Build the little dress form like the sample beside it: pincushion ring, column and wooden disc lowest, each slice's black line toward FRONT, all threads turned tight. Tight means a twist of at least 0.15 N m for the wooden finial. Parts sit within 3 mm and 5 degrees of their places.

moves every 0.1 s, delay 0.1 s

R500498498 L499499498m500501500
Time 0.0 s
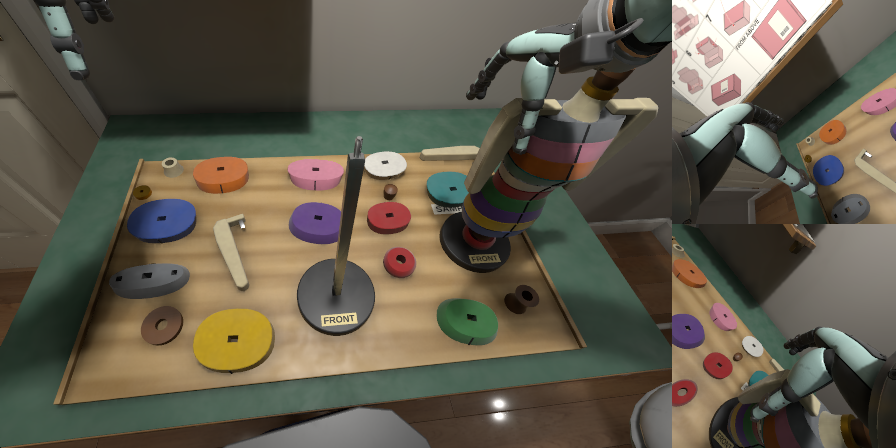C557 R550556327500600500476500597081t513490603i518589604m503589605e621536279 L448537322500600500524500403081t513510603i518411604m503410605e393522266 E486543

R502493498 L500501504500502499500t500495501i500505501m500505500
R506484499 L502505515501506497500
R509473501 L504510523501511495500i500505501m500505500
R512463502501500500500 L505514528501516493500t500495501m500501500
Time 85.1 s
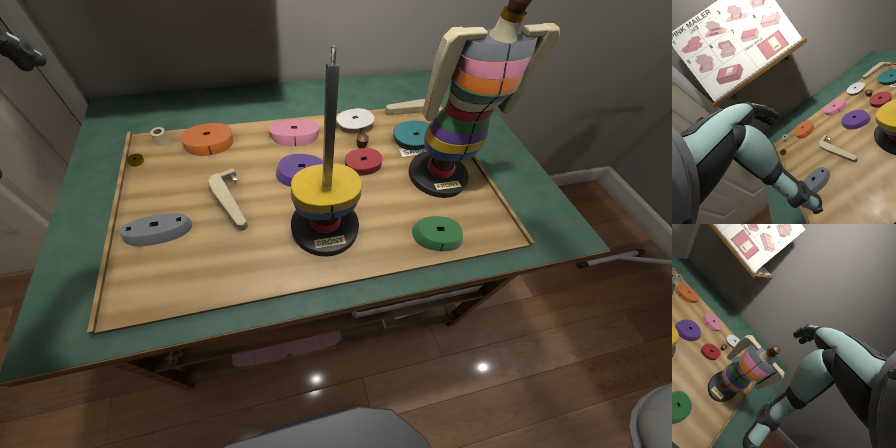C557 R571513328495599516468483593081t513469589i518610590m503611591e624526270 L434544305524595519515515402081t513522597i518400598m503399599e371530232 E486543

L454465476499498509500
L455465476499498509500
L455466476499499509500
L456468477499499509500
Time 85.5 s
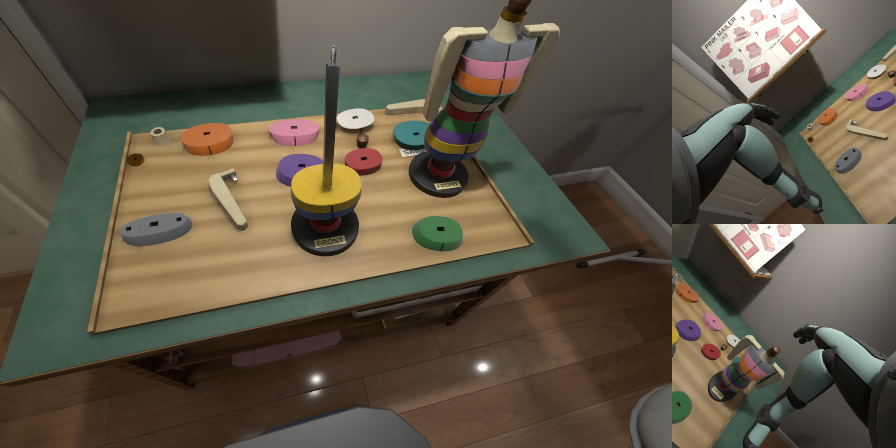C557 R571513328495599516468483593081t513469589i518610590m503611591e624526270 L413529295510598518515516403081t513522597i518400598m503399599e371523212 E486543

L458469477499498508500
L464473480500499506500
L470478484500499505500
L478484488
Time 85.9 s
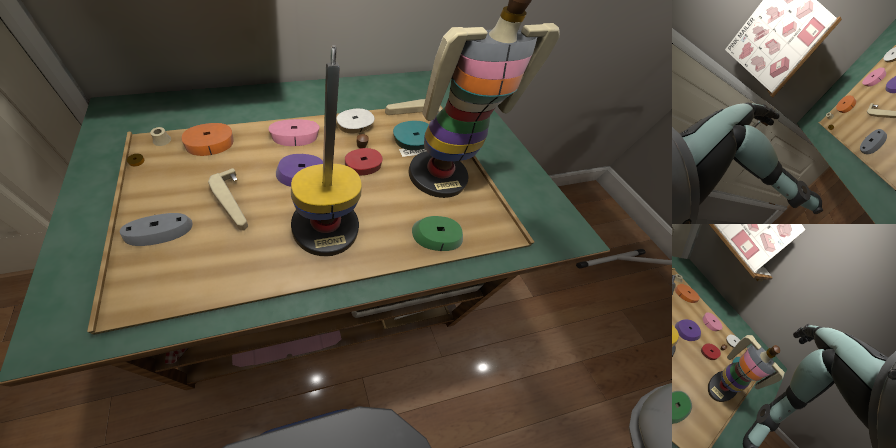C557 R571513328495599516468483593081t513469589i518610590m503611591e624526270 L398518287501598518515517403081t513522597i518400598m503399599e374519200 E486543

L485488492
L492493496500500501500
hold
L500499498
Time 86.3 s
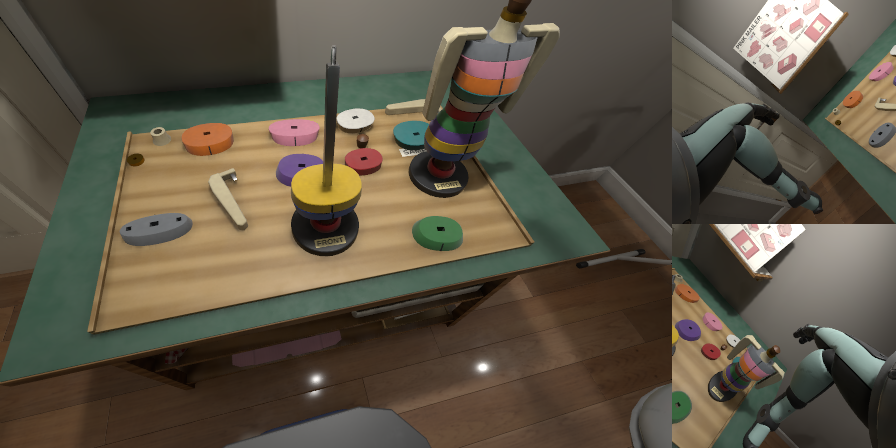C557 R571513328495599516468483593081t513469589i518610590m503611591e624526270 L390513284498598518515518403081t513522597i518400598m503399599e375519197 E486543

hold
hold
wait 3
L501499499
hold
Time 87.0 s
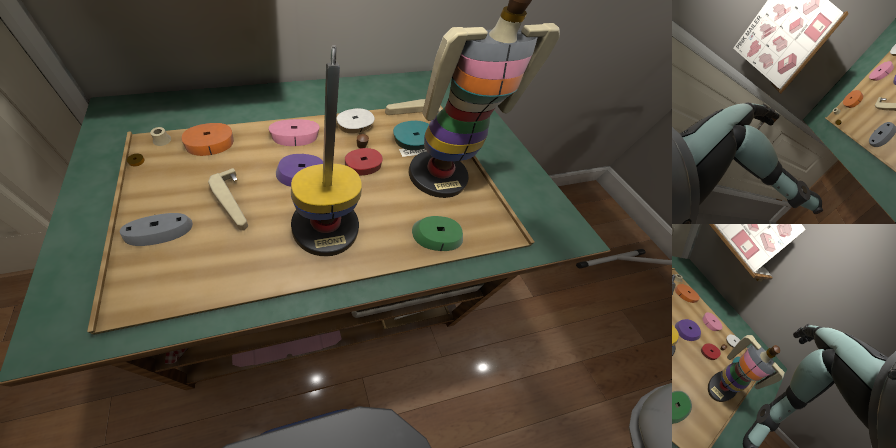C557 R571513328495599516469483593081t513469589i518610590m503611591e624526270 L390513283498598517515518403081t513522597i518400598m503399599e375518197 E486543

hold
hold
B500504498
B500514490
B500529480
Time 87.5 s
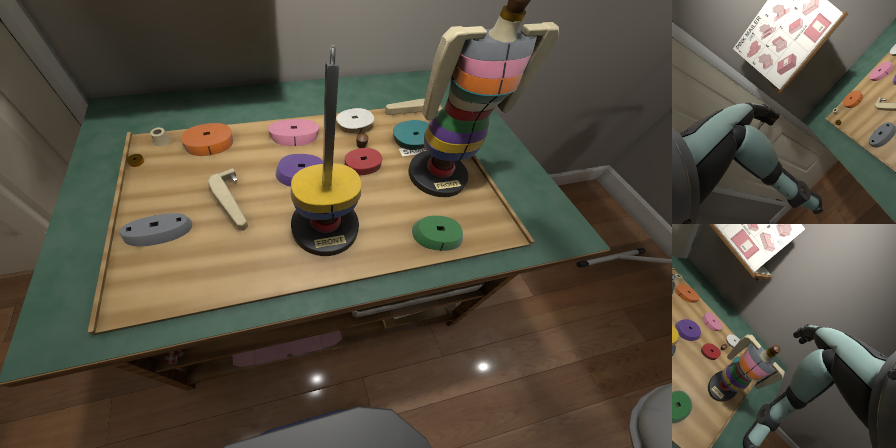C557 R571513328495599516469483593081t513469589i518610590m503611591e623526270 L390513283497598517515518403081t513522597i518400598m503399599e375518197 E486543

B500543472
B500552466
L493501497 B500556463
B500556463
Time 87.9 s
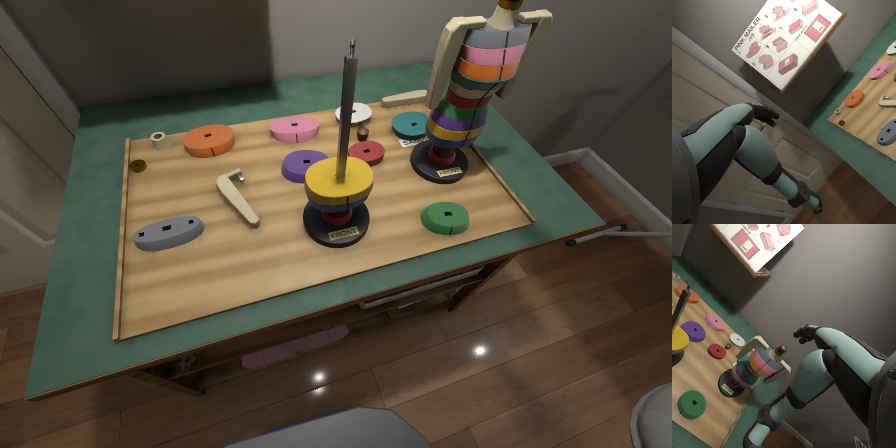C557 R571513328495598517468483593081t513469589i518610590m503611591e625526272 L390513283498598518515518403081t513522597i518400598m503399599e378518196 E486543

B501551466
B501541472
B500528481
B499514491
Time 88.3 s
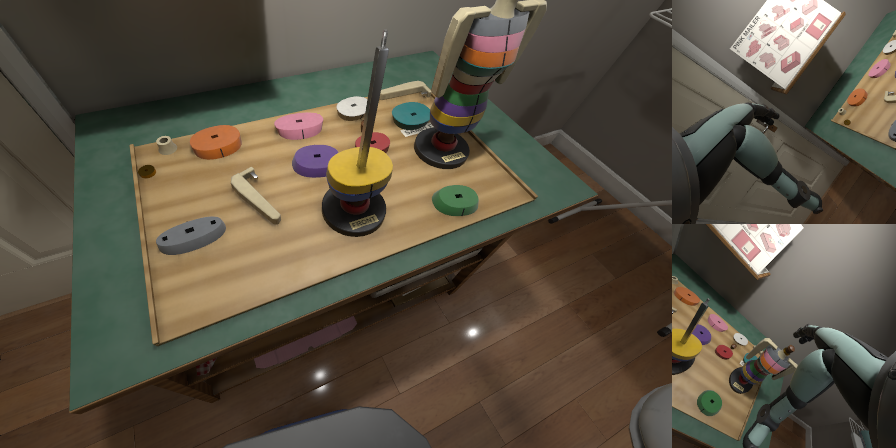C556 R572513328495599516468483593081t513469589i518610590m503611591e626526272 L391514284498598517515518403081t513522597i518400598m503399599e378519198 E486543

B499509494
B496517488
B493531479
B491544471
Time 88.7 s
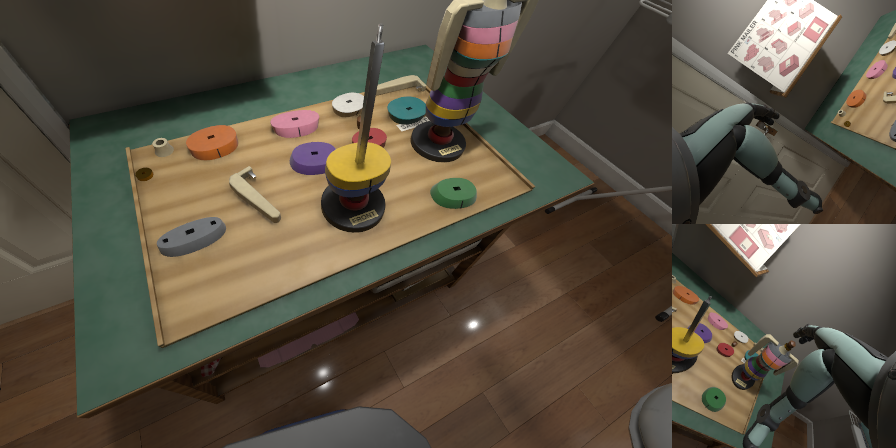C557 R571514328494599516469483593081t513469589i518610590m503611591e622526271 L390512283497598517515517403081t513522597i518400598m503399599e374518196 E486543

B490553465
B489556463
B490554464
B491548468
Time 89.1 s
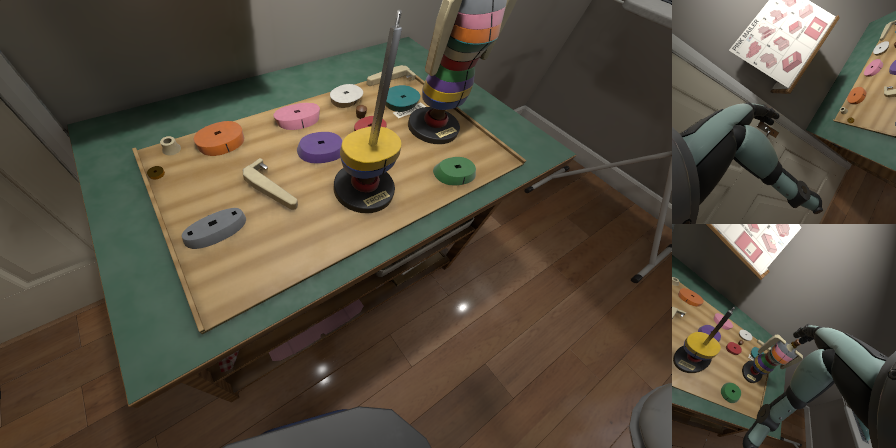C556 R571512328495598517468483593081t513469589i518610590m503611591e627526274 L390514284498598518515518403081t513522597i518400598m503399599e380519197 E486543

B493538475
B495524483
B498510493
hold
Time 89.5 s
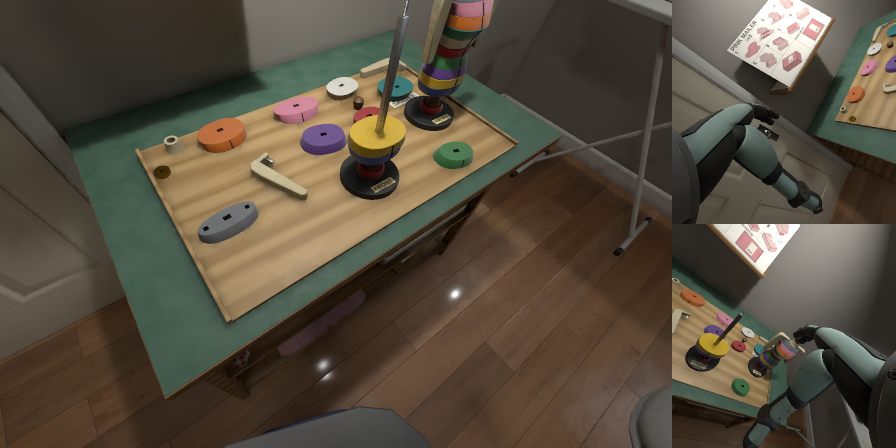C556 R572512329495599516468483593081t513469589i518610590m503611591e625527271 L391514284498598518515518403081t513522597i518400598m503399599e377519199 E486543

hold
hold
hold
hold
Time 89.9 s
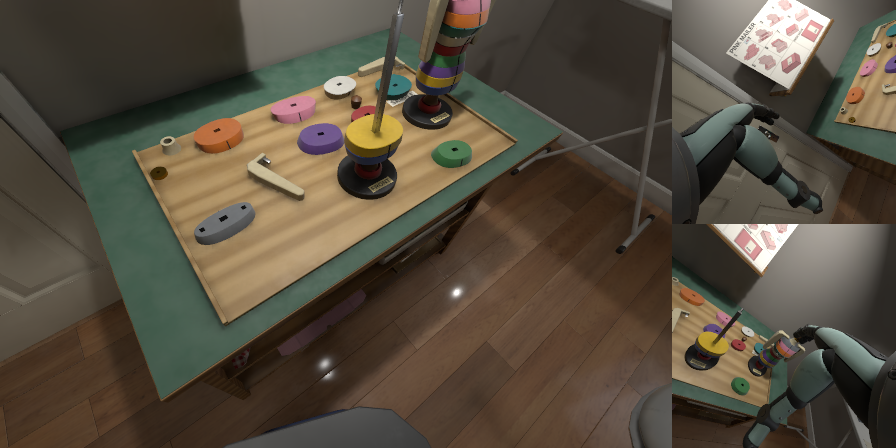C557 R571513328494599516469483593081t513469589i518610590m503611591e623526269 L390513283497598517515518403081t513522597i518400598m503399599e374519197 E486543

hold
hold
hold
hold
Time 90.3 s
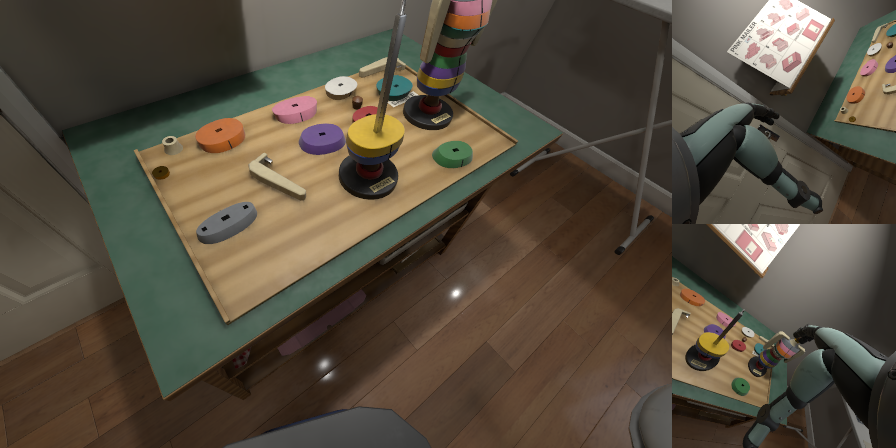C557 R571513328495599516469483593081t513469589i518610590m503611591e624526270 L390513284498598517515518403081t513522597i518400598m503399599e375519197 E486543

hold
Re499504505
Re498507510
R499498499t499503503i500496503m500496503e497506511
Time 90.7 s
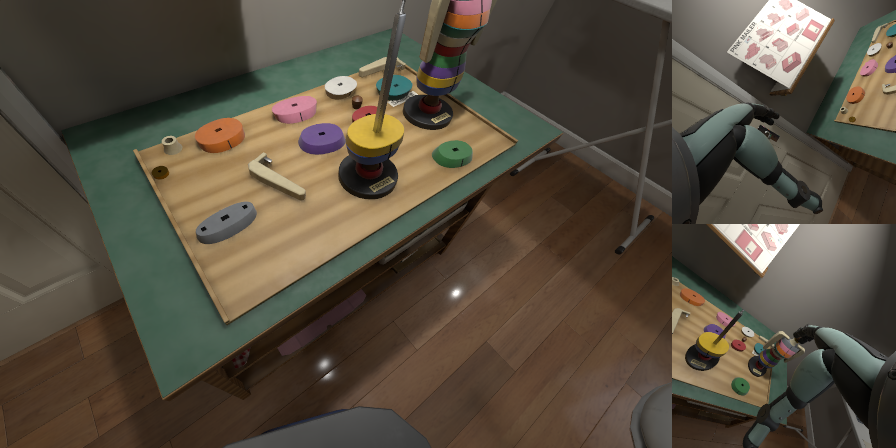C557 R572513328495599516469483593081t513469589i518610590m503611591e624527271 L390513283498598517515518403081t513522597i518400598m503399599e375518198 E486543

R497493499t499509507i500491507m500490507e496496506
R492489498t500511509i500488509m500487509e496487500
R478490493t500509507i500488508m500488508e492487508
R464493489t500506504i500487508m500488508
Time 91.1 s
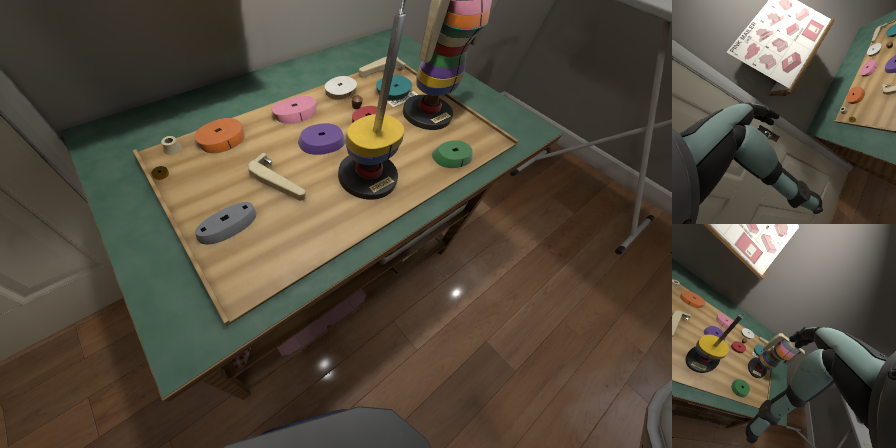C557 R568510328495599516469483593081t513477597i518600598m503600599e622525273 L390513284498598517515518403081t513522597i518400598m503399599e375519197 E486543

R452498492t500504502i500488506m500488505
R444505498500500499500t500505502i500487504m500488503
R442513505500499497500t500506503i500488502m500488501
R445520511500498495500t500508504i500493501m500489501
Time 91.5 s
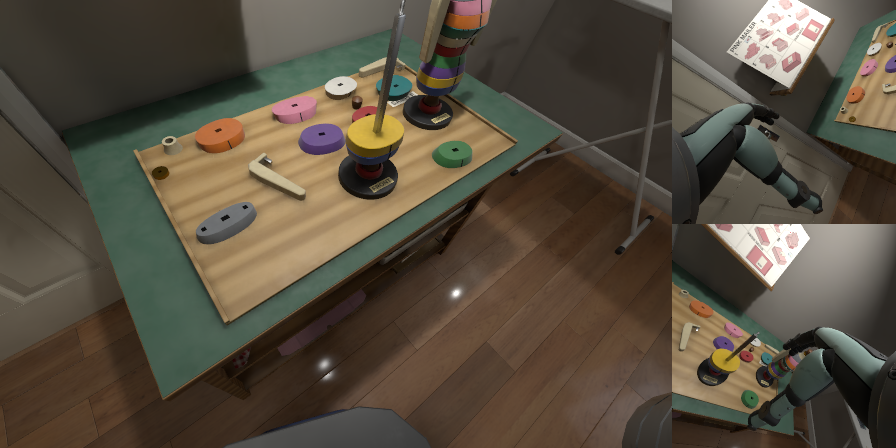C557 R547512326497599516468484594081t513484600i518584605m503586605e613521286 L390513284497598517515518403081t513522597i518400598m503399599e375519197 E486543

R450527517499498494500t500508503i500495500m500495500e461508539
R455532523499498494500t500511503i500496500m500496500
R461535528500498494500t500510501
R466538532500498494500m500498500
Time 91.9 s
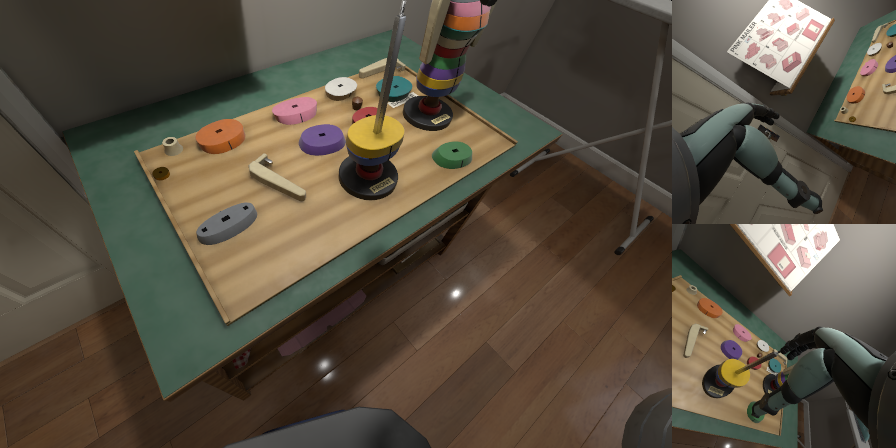C556 R528523334505599515465488593072t513493604i518577606m503578605e596523303 L390514284498598517515518403081t513522597i518400598m503399599e376519197 E486543

R471540534500499494500t500504500
R474542535500498494500t500501500e467538521
R478543536500498495500t500505501i500497500m500498500e467544518
R481544537500498495500t500503500i500499500m500499500e470542513
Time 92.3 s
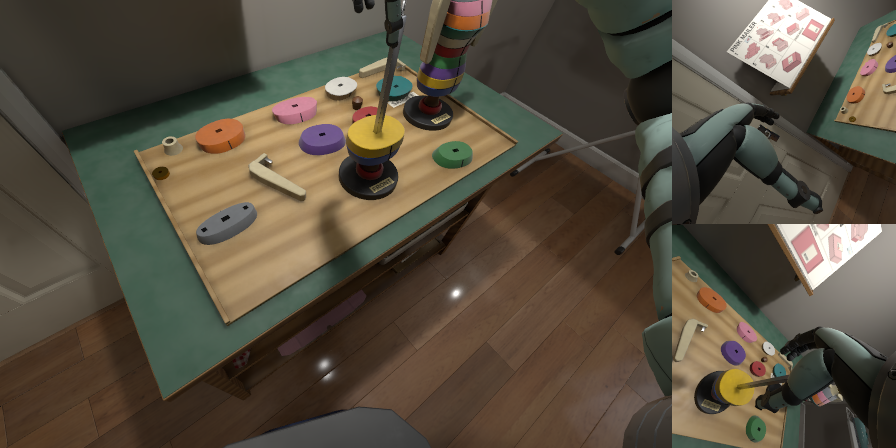C557 R512543350516598514461493592063t513500605i518576606m503576605e581535313 L391514283498598517515518403081t513522597i518400598m503399599e376518197 E486543

R484546537500498494500t500505500i500498500m500498500
R486546537500498494500t500498500i500501500m500501500
R489547537501499495500t500499500m500501500e474538501
R491548537501499495500
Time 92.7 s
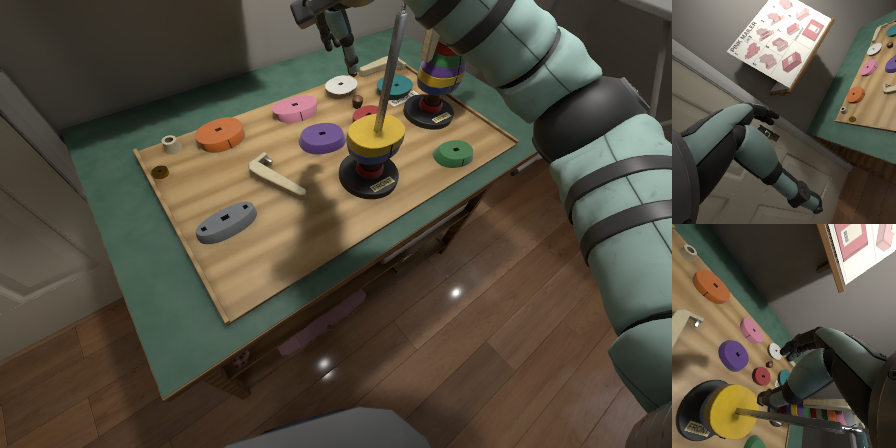C557 R505560364523596513459498591058t513504605i518574606m503575605e569550317 L391513283498598517515518403081t513522597i518400598m503399599e376518197 E486543

R493550536501498495500
R494551534501498495500
R496552532501498495500
R498551528501498495500
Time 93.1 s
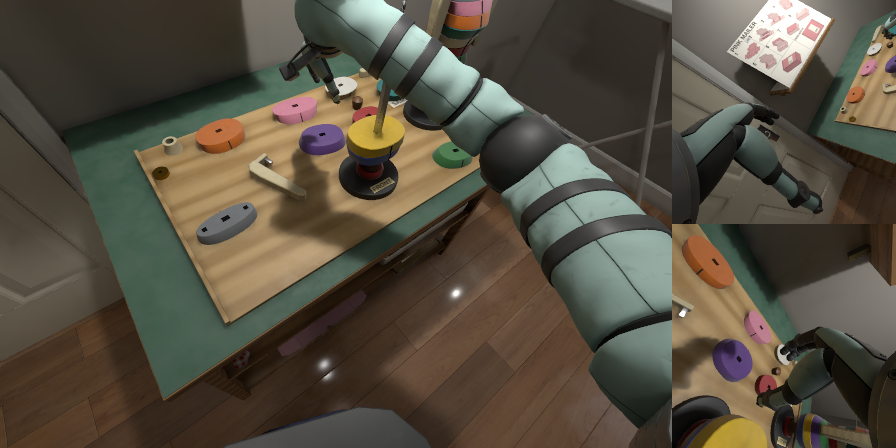C557 R500585382532594514457502590060t513503605i518575606m503576605e558561316 L391514283498598517515518403081t513522597i518400598m503399599e376518197 E486543

R501546521501498496500
R502540514501499497500
R503532509500499498500
R504525504
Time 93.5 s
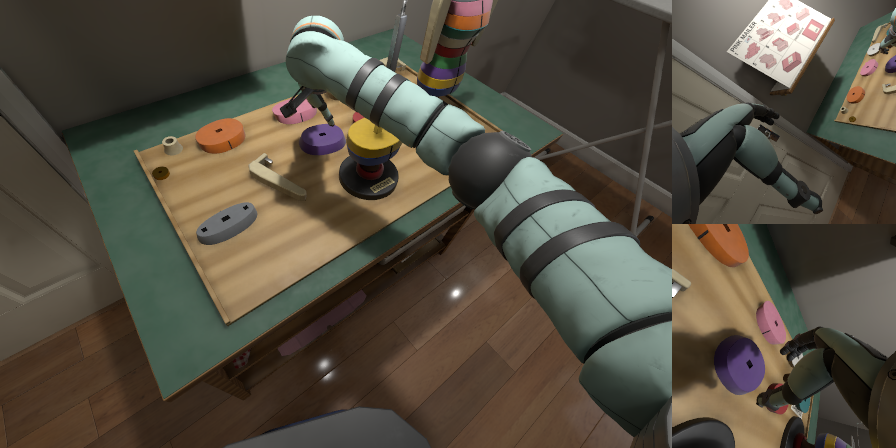C557 R499604390538592515455504589060t513503605i518575606m503576605e550567315 L391514283498598517515518403081t513522597i518400598m503399599e376518197 E486543

R504514501
R503505500
hold
hold
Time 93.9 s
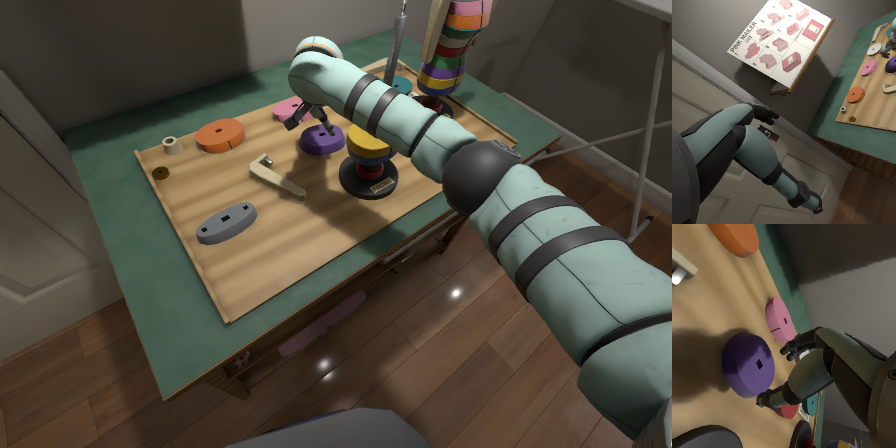C557 R500609391538591515454505589060t513503605i518575606m503576605e549569314 L391514283498598517515518403081t513522597i518400598m503399599e376518197 E486543

hold
hold
R502498499
hold
R502498499
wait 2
Ri500503500m500503500
Rm500508500
Ri500507499
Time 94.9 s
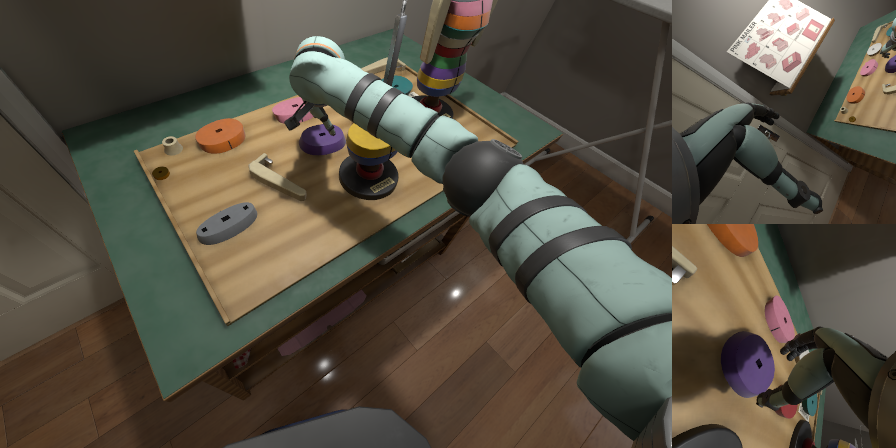C557 R500609391538591515454505589062t513503605i518577606m503577605e549569314 L391514283498598517515518403081t513522597i518400598m503399599e376518197 E486543

Ri501507499m500508500
Ri501507499m500508499
Ri501507498m500508499
Ri501507498m500508499
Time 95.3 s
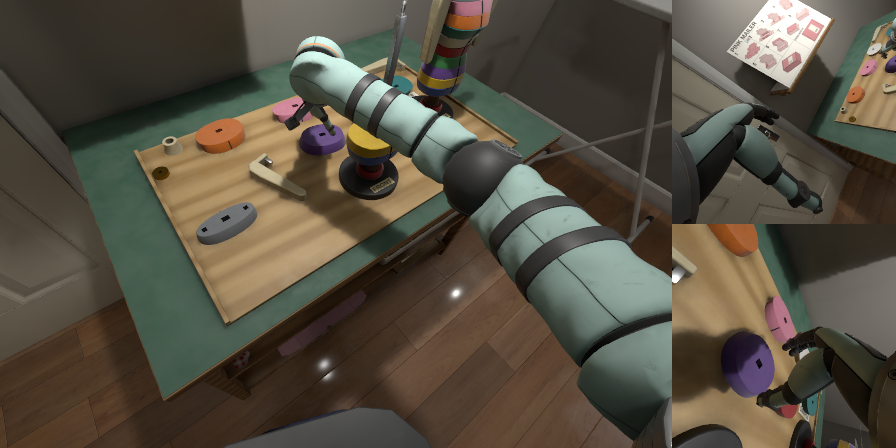C557 R500609391538591515454505589071t513503605i519585605m503588605e549569314 L391514283498598517515518403081t513522597i518400598m503399599e376518197 E486543

Ri501507498m500508499
Ri501507498m500508498
Ri501507497m500508498
Ri501506497m500508497
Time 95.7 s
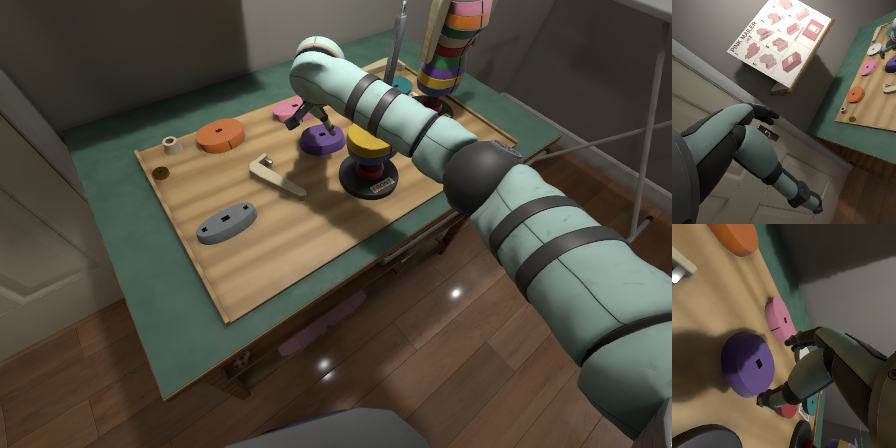C557 R500609391538591515454505589080t513503605i520594602m503598603e549569314 L391514283498598517515518403081t513522597i518400598m503399599e376518197 E486543

Ri500505497m500507497
R501500499i500508496m500507498
R501508498501501500500i500508495
R500517498i501507496m500504499
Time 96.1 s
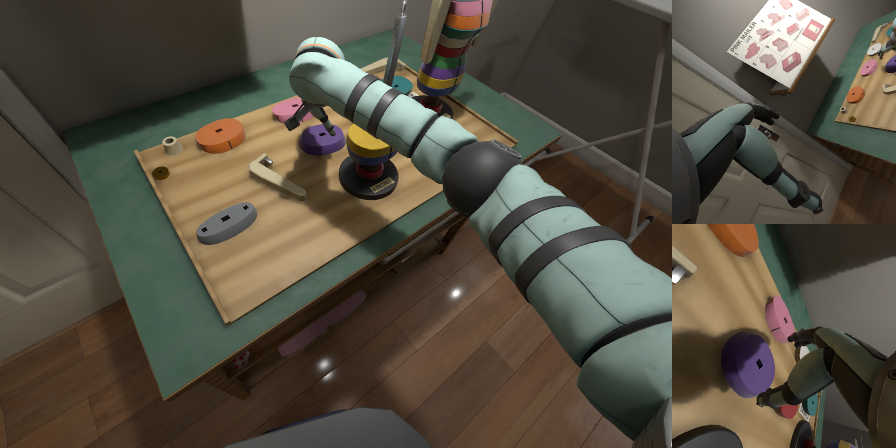C557 R500609392538591515454505589081t513503605i520601598m503606601e549569314 L391514283498598517515518403081t513522597i518400598m503399599e376518197 E486543

R500524498i501504497m500504498
R501526499500501500500
R501521499i500504497
R502515498i500504497
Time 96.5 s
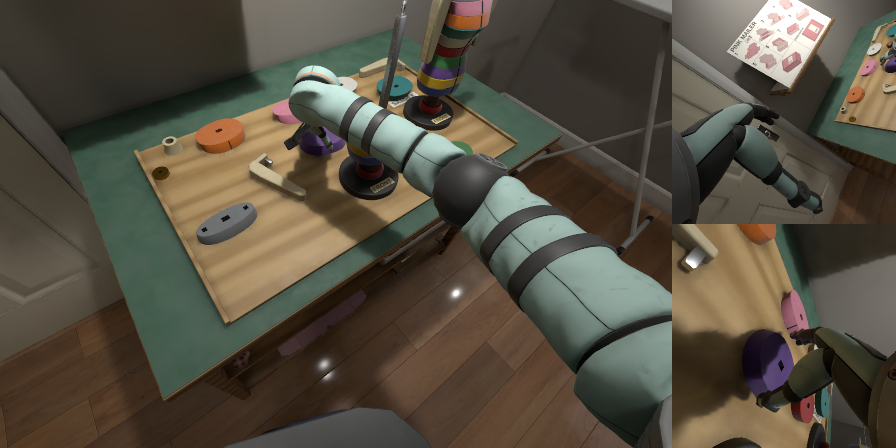C557 R499621391538591514456504590081t513502605i521607595m503612599e547573313 L391514283498598517515518403081t513522597i518400598m503399599e376518197 E486543

R501507498i500504497
Ri500504497
Ri500504497
Ri501503497
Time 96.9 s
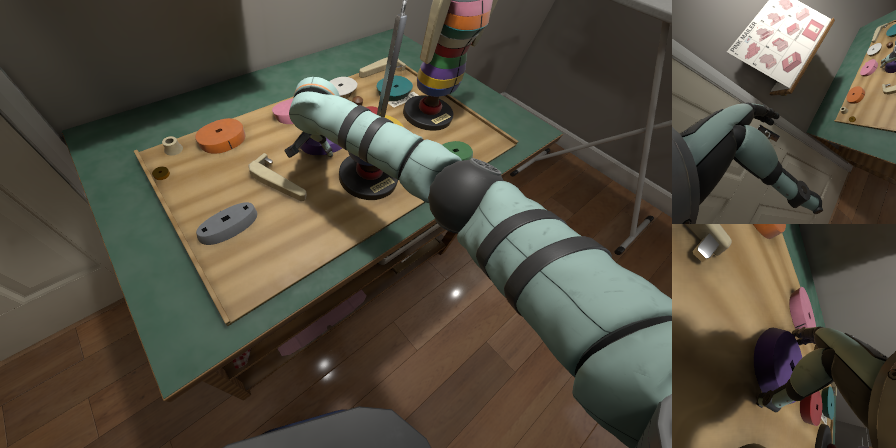C557 R500624391538591515456504590081t513503605i521612591m503612598e546575312 L391514283498598518515518403081t513522597i518400598m503399599e376518197 E486543

Ri500503497m500493504
Ri500503497m500489505
Rm500489505
Rm500489504
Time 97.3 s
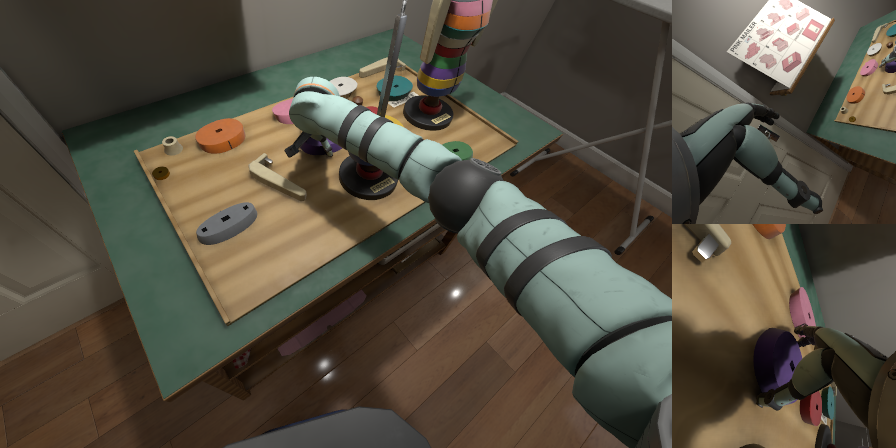C557 R499624391538591515456504590081t513503605i522616587m503604602e546575312 L391514283498598517515518403081t513522597i518400598m503399599e376518197 E486543

Rm500489504
Rm500489503
Rm499489503
Rm499489502
